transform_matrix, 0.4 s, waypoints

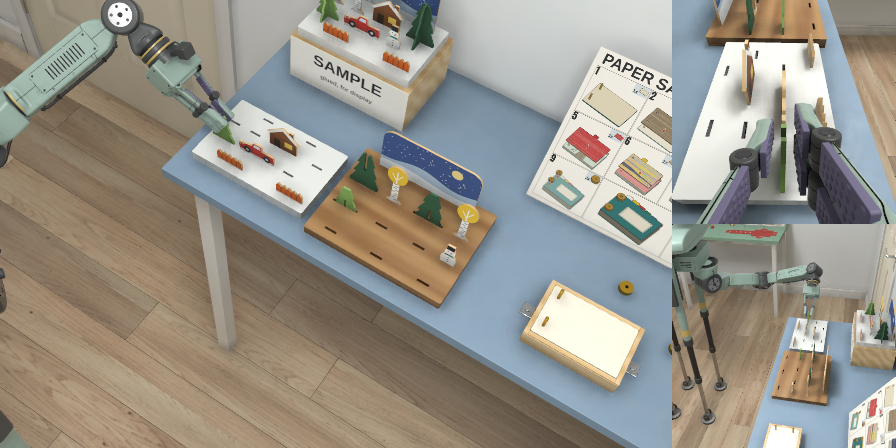R 762 -86 63, -7 -84 -54, -100 7 1, 16. Base. Camera -33 -696 1201, 51 23 -83, 48 -88 5
matrix: -0.031 -0.997 -0.067 0.762 -0.539 0.073 -0.839 -0.086 0.842 0.010 -0.540 0.063; gripper: 0.016
base: 0.000 0.000 0.000

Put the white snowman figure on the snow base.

matrix: -0.043 -0.997 -0.062 0.759 -0.539 0.076 -0.839 -0.127 0.841 -0.003 -0.541 0.130
